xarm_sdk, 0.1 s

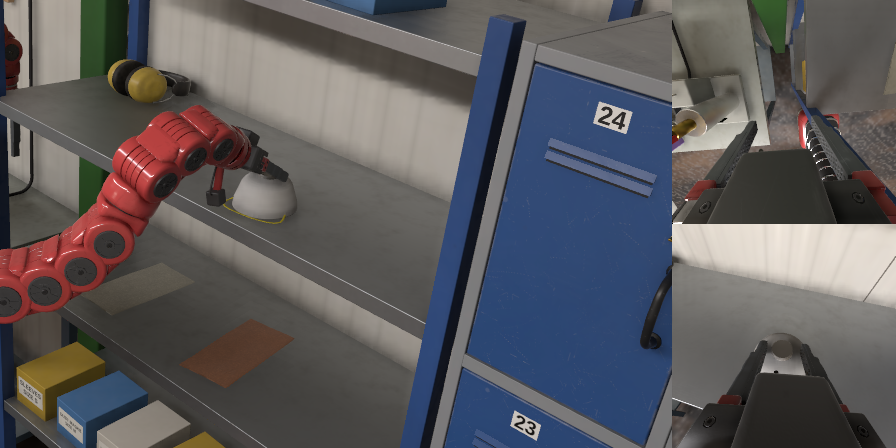R 624 -470 470, 84 18 -51, 21 -98 0, 48. L 623 355 236, 0 0 -100, 0 -100 0, 80. Camera -446 -1409 1057, 73 53 -43, 63 -76 13
right.set_servo_cartesian([624.1, -470.4, 470.0, 180.0, -59.4, 12.2])
right.set_gripper_position(514)
left.set_servo_cartesian([622.6, 355.1, 236.1, 180.0, 0.1, 0.0])
left.set_gripper_position(850)

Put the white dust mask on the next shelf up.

right.set_servo_cartesian([598.8, -477.3, 495.0, 179.9, -59.6, 12.0])
left.set_servo_cartesian([622.3, 354.9, 236.3, 180.0, 0.1, 0.0])
